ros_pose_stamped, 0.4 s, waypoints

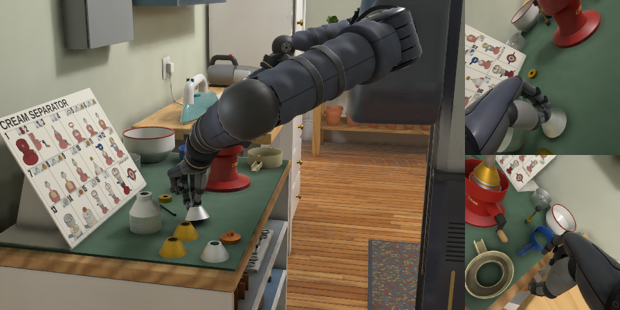R 425 -413 158, 0 -1 -100, 92 40 0, 37, tips 15 11 125, 15 83 126, 7 43 74, -10 40 66, -21 39 60. L 478 106 42, 2 -3 -100, -62 79 -3, 0, tips 15 -40 124, 24 -55 125, 6 -55 125, -10 -41 57, -22 -41 52. Base. Camera 156 1319 517, 18 -95 -27, -98 -19 0
right_pose: {position: {x: 0.4253, y: -0.4128, z: 0.1584}, orientation: {x: 0.549, y: 0.836, z: -0.004, w: 0.003}}
right_gripper: {position: 0.0371}
right_thumb: {thumb_x: 0.0153, thumb_y: 0.0109, thumb_z: 0.1246}
right_index: {index_x: 0.0152, index_y: 0.0826, index_z: 0.1256}
right_middle: {middle_x: 0.0065, middle_y: 0.0435, middle_z: 0.0740}
right_ring: {ring_x: -0.0097, ring_y: 0.0401, ring_z: 0.0659}
right_little: {little_x: -0.0212, little_y: 0.0395, little_z: 0.0596}
left_pose: {position: {x: 0.4777, y: 0.1057, z: 0.0420}, orientation: {x: -0.327, y: 0.945, z: -0.015, w: 0.005}}
left_gripper: {position: 0.0000}
left_thumb: {thumb_x: 0.0153, thumb_y: -0.0404, thumb_z: 0.1242}
left_index: {index_x: 0.0235, index_y: -0.0546, index_z: 0.1251}
left_middle: {middle_x: 0.0063, middle_y: -0.0550, middle_z: 0.1253}
left_ring: {ring_x: -0.0096, ring_y: -0.0411, ring_z: 0.0571}
left_little: {little_x: -0.0216, little_y: -0.0409, little_z: 0.0516}
base: {forward: 0.0000, left: 0.0000, turn_left: 0.000}

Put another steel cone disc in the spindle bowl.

right_pose: {position: {x: 0.4250, y: -0.4129, z: 0.1586}, orientation: {x: 0.549, y: 0.836, z: -0.004, w: 0.003}}
right_gripper: {position: 0.0370}
right_thumb: {thumb_x: 0.0153, thumb_y: 0.0111, thumb_z: 0.1246}
right_index: {index_x: 0.0155, index_y: 0.0828, index_z: 0.1256}
right_middle: {middle_x: 0.0065, middle_y: 0.0437, middle_z: 0.0734}
right_ring: {ring_x: -0.0098, ring_y: 0.0400, ring_z: 0.0658}
right_little: {little_x: -0.0209, little_y: 0.0395, little_z: 0.0593}
left_pose: {position: {x: 0.4770, y: 0.0617, z: 0.0961}, orientation: {x: -0.327, y: 0.945, z: -0.022, w: 0.005}}
left_thumb: {thumb_x: 0.0170, thumb_y: -0.0545, thumb_z: 0.1187}
left_index: {index_x: 0.0223, index_y: -0.0493, index_z: 0.1234}
left_middle: {middle_x: 0.0056, middle_y: -0.0468, middle_z: 0.1216}
left_ring: {ring_x: -0.0106, ring_y: -0.0420, ring_z: 0.0562}
left_little: {little_x: -0.0213, little_y: -0.0410, little_z: 0.0514}
